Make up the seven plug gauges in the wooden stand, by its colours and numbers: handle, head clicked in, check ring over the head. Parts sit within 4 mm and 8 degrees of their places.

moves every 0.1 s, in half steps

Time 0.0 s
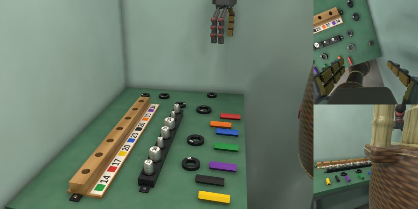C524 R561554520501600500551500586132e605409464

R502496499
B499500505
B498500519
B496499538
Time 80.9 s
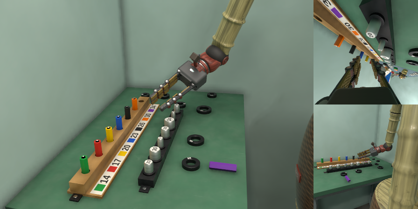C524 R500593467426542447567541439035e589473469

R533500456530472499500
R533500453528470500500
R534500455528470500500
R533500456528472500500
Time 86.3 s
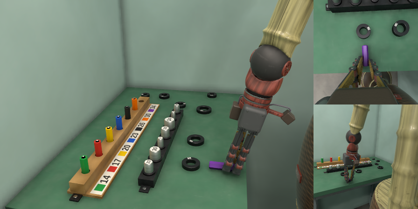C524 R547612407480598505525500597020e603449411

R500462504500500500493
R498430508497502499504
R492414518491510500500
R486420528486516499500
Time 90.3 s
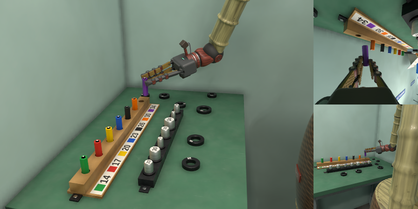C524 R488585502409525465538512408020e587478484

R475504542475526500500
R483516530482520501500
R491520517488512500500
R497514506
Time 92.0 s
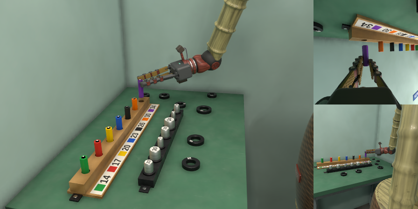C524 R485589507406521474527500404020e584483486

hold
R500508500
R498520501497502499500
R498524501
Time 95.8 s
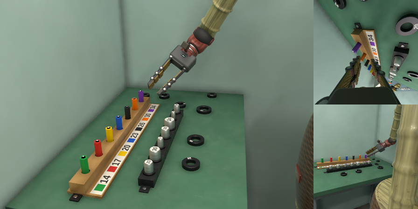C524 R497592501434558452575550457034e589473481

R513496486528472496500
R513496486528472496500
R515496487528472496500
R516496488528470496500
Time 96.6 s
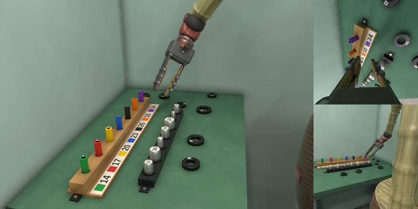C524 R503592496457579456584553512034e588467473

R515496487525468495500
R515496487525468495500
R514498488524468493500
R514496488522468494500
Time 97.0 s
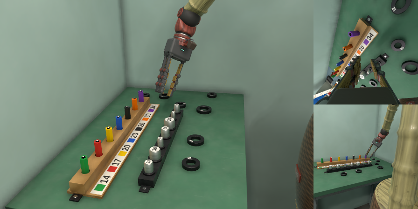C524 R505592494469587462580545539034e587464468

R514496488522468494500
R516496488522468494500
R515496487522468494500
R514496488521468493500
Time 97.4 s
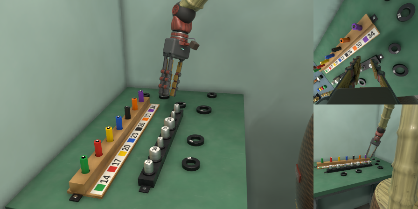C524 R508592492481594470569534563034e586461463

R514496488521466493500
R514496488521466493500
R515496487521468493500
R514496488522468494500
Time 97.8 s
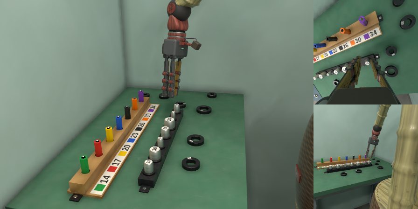C524 R511592490491598482553520582034e586459457

R514496488520466495500
R515496489519466494500
R515502489519470494500
R511512491518476495500
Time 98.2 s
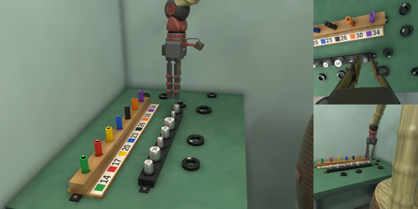C524 R514592488498600495533506594034e586457452

R509520492511482496500
R505518497505490497500
hold
hold
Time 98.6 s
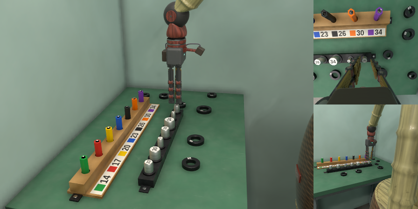C524 R514596487500600500525500597034e584457450

hold
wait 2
R502498499
hold
hold
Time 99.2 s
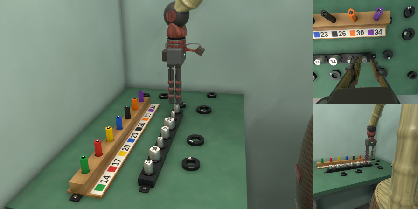C524 R514596487500600500525500597034e584457450

R503498501
hold
hold
hold
R502518495501500502500
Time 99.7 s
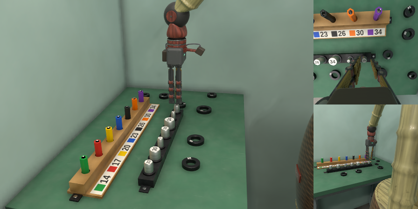C524 R515596488500600500525500597034e584457451

R501538490501500502475
R502548492
R501538497
R502522499
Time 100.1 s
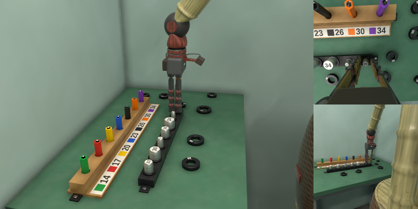C524 R514605486500600500525500597034e580461452

hold
hold
hold
hold
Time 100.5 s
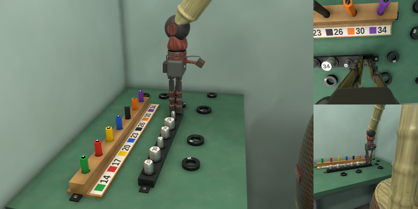C524 R514606486499600500525500597019e580462452

hold
R502476499
R501452497
R488438486
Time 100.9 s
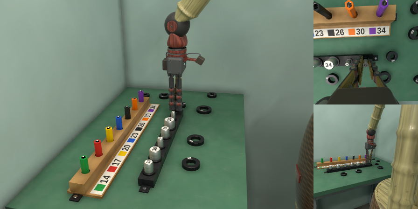C524 R514602486499600500525500597018e582459451

R473442469
R450452448
R434464432
R427472424
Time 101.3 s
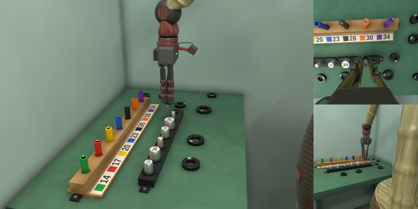C524 R505592477500600501525499597018e581458445

R427472424
R430472425
R431472427
R428472426
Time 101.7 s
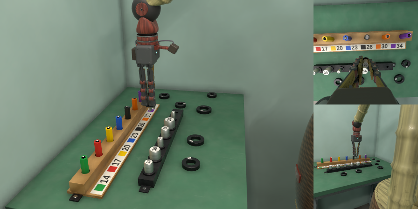C524 R490587461500600501525499597018e575460438

R428474426
R426474427
R429474428
R430476429
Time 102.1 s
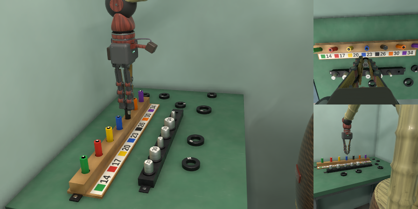C524 R474582446500600501525499597018e567465431

R434480432
R449496446498500501500
R466508464
R484512484
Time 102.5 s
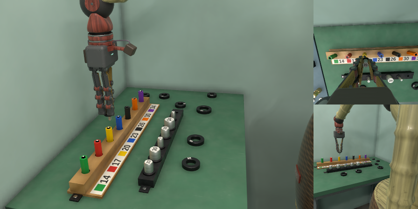C524 R463582434500600501525499597018e560471426

R498506497
R504502502
hold
R503498501
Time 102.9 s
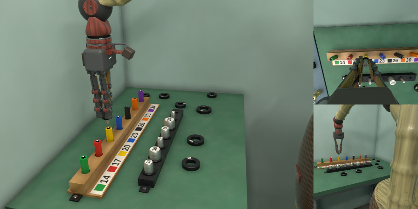C524 R462583434500600500525500597018e559472426

hold
hold
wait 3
R504494502
R503494505
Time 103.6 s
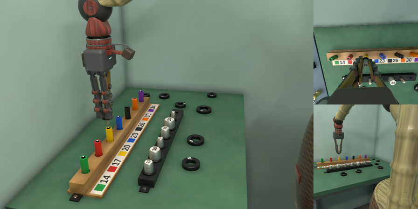C524 R462583433500600500525500597018e559472425

hold
hold
hold
R504508500
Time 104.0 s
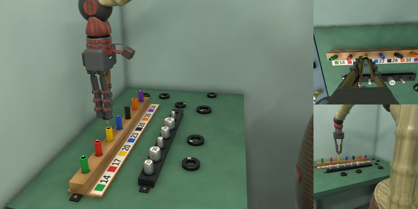C524 R462583434500600500525500597018e559472426

R504520500499500503500
R505526502
R504520502
R501522502
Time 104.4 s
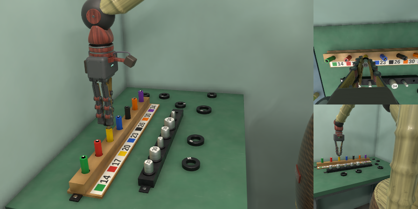C524 R462589434499600500525500597018e558473426

R503526501
R503530501
R503530501
R503526501
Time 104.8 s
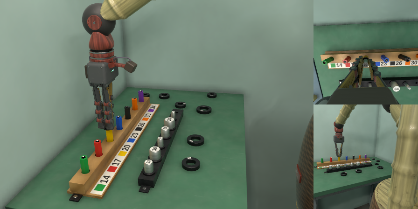C524 R462592434498600500525500597018e557475426

R503522501
R504514502
R504502502
R505494502
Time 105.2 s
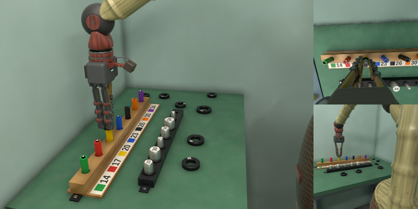C524 R462592434499600500525501597018e556476426

R505486502
R505490502
R504496500
hold
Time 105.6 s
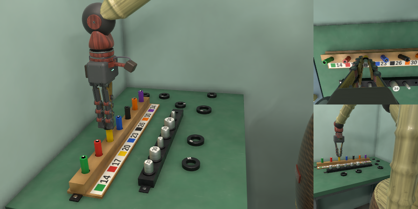C524 R462592434499600500525500597018e557475426

hold
hold
R503496501500500500510
R503496501500500500509
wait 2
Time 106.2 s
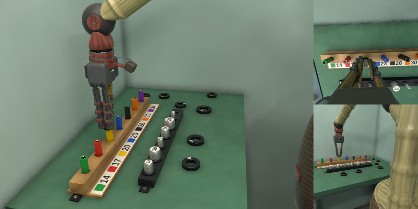C524 R462592434499600500525500597020e557475426

hold
hold
hold
hold
R510468501
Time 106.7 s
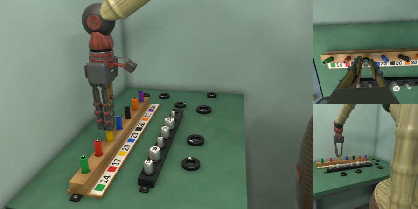C524 R462592434499600500525500597027e557475426

R522444499500500500504
R554450494
R590488488
R606514484
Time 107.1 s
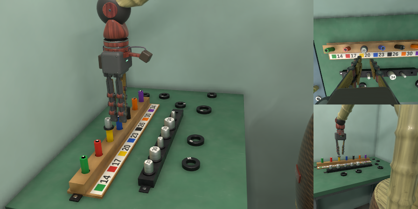C524 R475585432498600500525500597028e566465425

R606522484499500498500
R602528486
R597530489
R576532492501500497500
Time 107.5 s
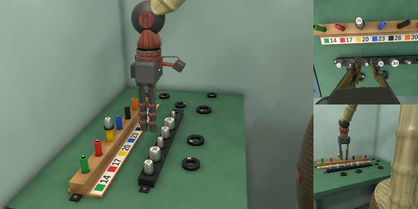C524 R495592429499600500525500597031e577457423

R550532495
R523522496
hold
hold
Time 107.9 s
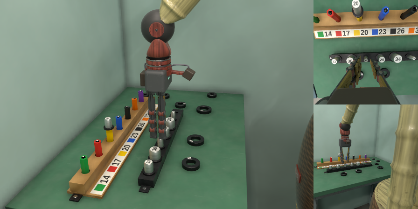C524 R499596428500600501525500597031e578457423

hold
hold
R501498502
R501498502
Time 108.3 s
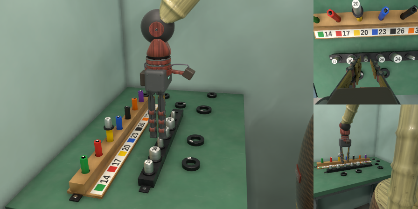C524 R499596428500600501525500597031e578457423

hold
R504508502
R504528502
R504544502498500501477
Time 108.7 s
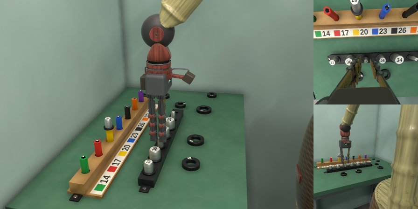C524 R500600428500600500525500597031e577458423

R501544502
R502530503
R504512502500500500500
hold
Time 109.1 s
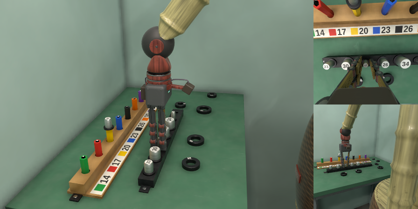C524 R499606429500600500525500597023e573462424

hold
hold
hold
hold
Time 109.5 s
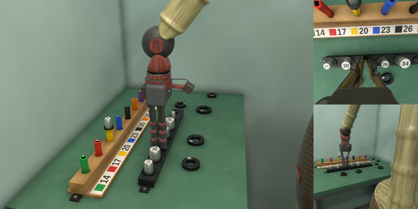C524 R500606429500600500525500597015e573461424

R503476501
R500452500
R481434495
R461434488
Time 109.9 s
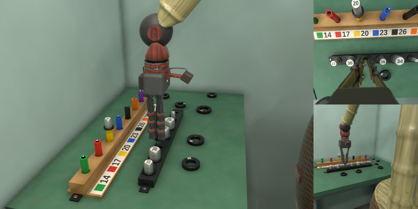C524 R497597428500600500525500597015e576458423

R431440479
R409448473
R401454471
R401456471
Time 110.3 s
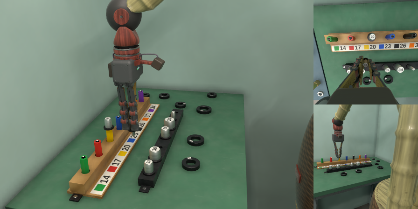C524 R478587422501600500525500597015e570462421

R401456471
R405460471
R423478477
R447500484
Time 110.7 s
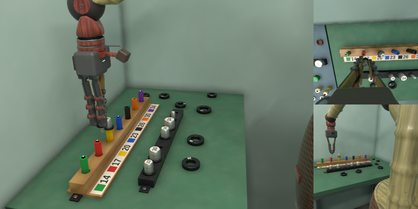C524 R460581417501600500525500597015e559472418

R473508492
R493504499
hold
R505500502
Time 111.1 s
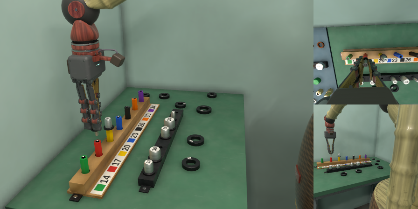C524 R458583416500600500525500597015e556475417

R503498501
hold
hold
hold
R503508501
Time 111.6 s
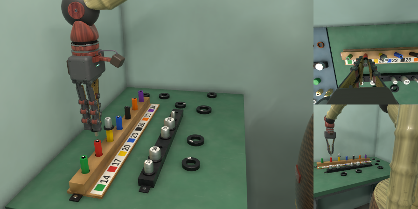C524 R457583416500600500525500597015e556475417

R503522501
R503528501
R501524502
R504522502
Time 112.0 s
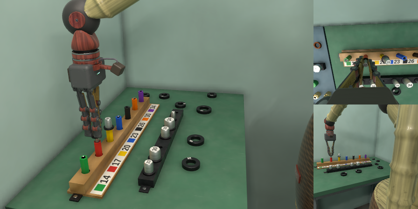C524 R457589416500600500525500597015e555477417

R505526502
R504530502
R504532502
R504528502
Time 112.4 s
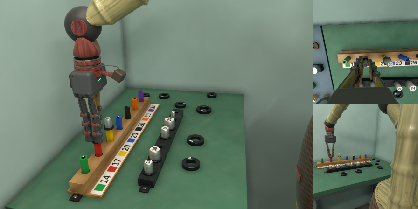C524 R457592416499600500525500597015e553479417

R504524502
R503514501
R503504501
R504494502
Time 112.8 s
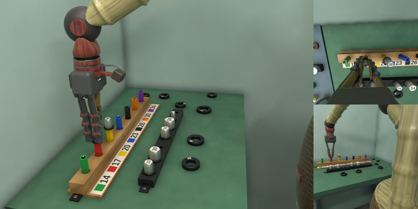C524 R457592416500600500525500597015e553480417

R505488502
R505490502
R505496502
hold
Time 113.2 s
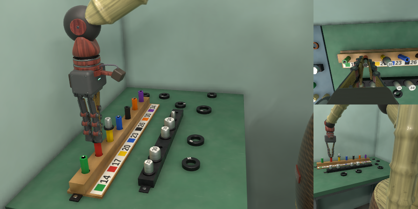C524 R457592416500600500525500597015e554479417

R503498501
hold
hold
R503498501500500500510
R503498501500500500509
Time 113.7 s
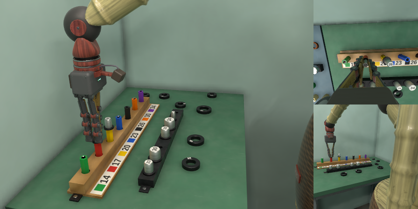C524 R457592416500600500525500597015e554479417

hold
hold
hold
hold
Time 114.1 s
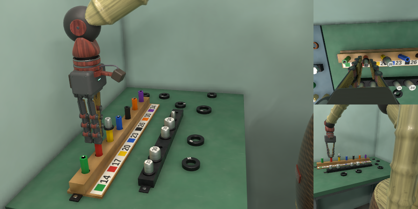C524 R457592416500600500525500597024e554479417

hold
hold
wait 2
R510468501
R523444501500500500520
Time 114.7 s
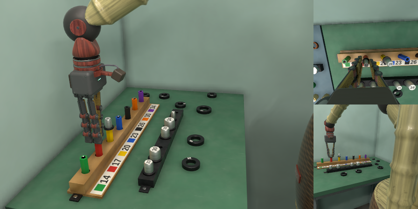C524 R458591416501600500525500597024e554478417

R555450499
R592486496
R608512496
R608520496
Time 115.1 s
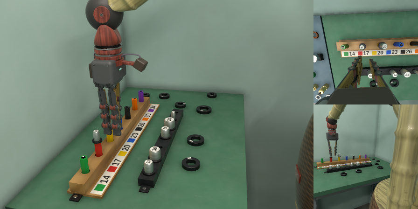C524 R473586415499600500525500597026e566466417

R606526497
R601528496
R579530497
R552532498
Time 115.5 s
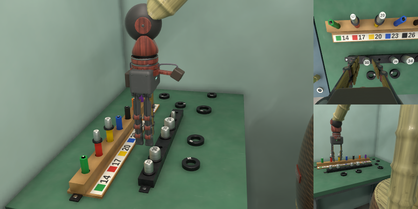C524 R493592414499600500525500597044e576458416

R523522501
R507508501
R503498501
hold
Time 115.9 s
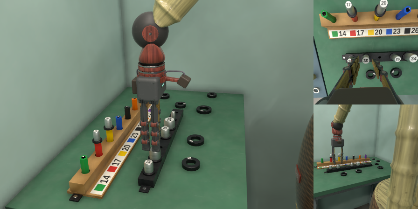C524 R496596414500600500525500597044e576459416

hold
R501496502
Re485496502
hold
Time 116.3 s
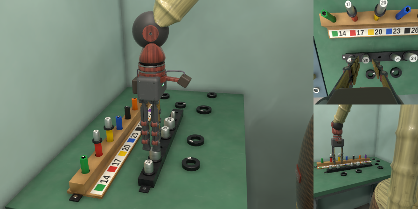C524 R496596414500600500525500597044e576458416

R503508501
R504528502
R504542502498500501475
R501542502
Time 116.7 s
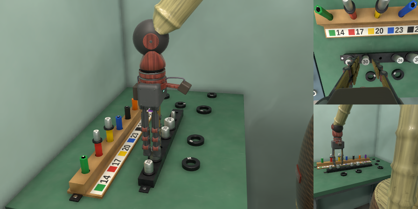C524 R496601414500600500525500597044e573461416

R501528502
R503512501
hold
hold
